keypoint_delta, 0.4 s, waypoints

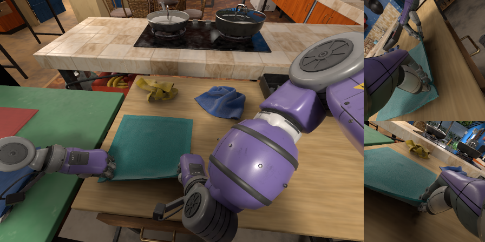R 3 467 196, -16 97 19, 3 -18 98, 0, tips 17 41 125, 26 51 126, 3 49 125, -13 47 121. L -226 470 198, 7 98 17, -98 10 -16, 0, tips 15 -40 125, 21 -55 127, 5 -45 124, -13 -47 122. Base. Head 0 49. Camera 1305, 0 75 66, 100 0 0

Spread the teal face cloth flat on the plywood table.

R498513489503500502502500502t501525489i493484493m501495497r500500500 L499513490500500498500500498t502475489i498517493m500503498r500500500 B500501500 E500500
